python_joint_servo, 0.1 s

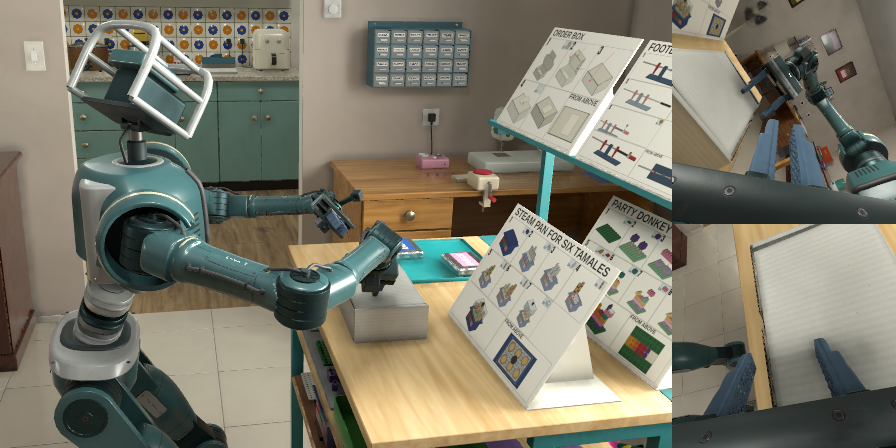R joints 80 41 -82 94 -68 61 -40, 483 -52 96, -4 67 -74, 99 -5 -10, 62. L joints 43 51 -41 85 -30 70 -37, 485 164 168, -1 -100 1, -68 2 73, 14. Torso joints 361. Base. Camera 102 -1528 739, 20 93 -31, 98 -21 2
right.servo_j([1.390, 0.713, -1.431, 1.641, -1.181, 1.070, -0.697])
right.gripper.move(0.062)
left.servo_j([0.746, 0.883, -0.712, 1.486, -0.527, 1.229, -0.644])
left.gripper.move(0.014)
torso.move(0.361)
base.move(0.000, 0.000, 0.000)

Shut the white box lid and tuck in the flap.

right.servo_j([1.405, 0.714, -1.425, 1.639, -1.167, 1.096, -0.687])
left.servo_j([0.763, 0.916, -0.717, 1.483, -0.559, 1.229, -0.639])
